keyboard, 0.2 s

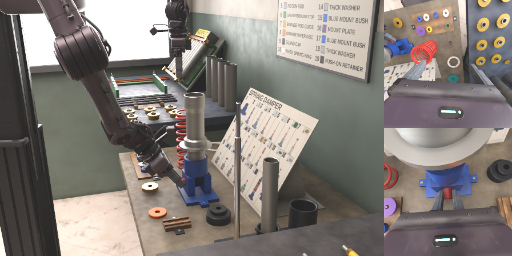R -51 526 1086, 59 79 17, 27 0 -96, 21. L -52 254 1426, 0 100 0, -1 0 100, 110. Base. Camera 575, -1 31 95, 100 3 0

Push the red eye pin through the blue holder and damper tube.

R> z16
